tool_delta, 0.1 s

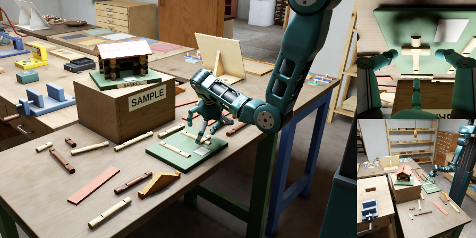R 87 589 1099, -25 94 23, -93 -17 -32, 87, tips 0 -52 152, 45 26 152, -45 26 152. Base. Camera 648, 0 44 90, 100 -1 0

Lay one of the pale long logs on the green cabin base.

R481521486498501488498t500503500i498499500m502499500
